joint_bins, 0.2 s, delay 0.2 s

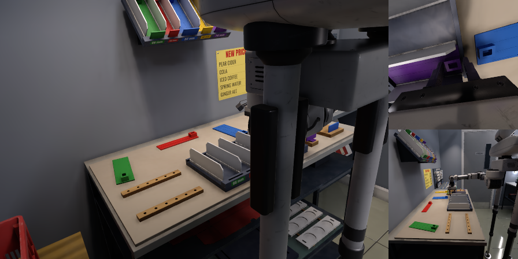R joints 92 93 -92 104 -88 88 -78, 618 -323 49, 0 0 -100, 100 0 0, 46. Torso joints 639. Base. Camera -126 440 484, 80 -48 -36, -54 -84 -9

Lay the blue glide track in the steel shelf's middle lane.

127 133 132 126 133 131 154 127 128 128 128 128
